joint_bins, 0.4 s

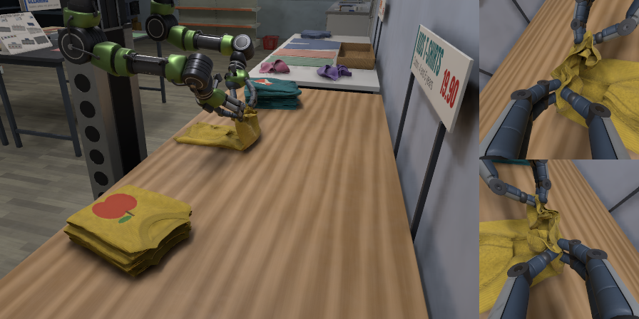R joints -3 -18 104 41 -91 -2, 407 -55 115, 56 56 -61, 83 -34 45, 0, tips 0 -8 146, 12 6 147, -12 5 147. L joints -3 -17 104 41 -92 -3, 411 57 115, 55 -57 -60, -83 -33 -45, 0, tips 0 8 146, 12 -5 147, -12 -5 147. Torso joints 768. Base. Camera 735 -1097 504, -26 85 -45, 95 30 0

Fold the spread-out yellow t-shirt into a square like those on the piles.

112 106 149 97 143 104 0 128 128 128 128 128 128 128 128 128 112 105 149 97 143 105 0 128 128 128 128 128 128 128 128 128 128 128 128 128
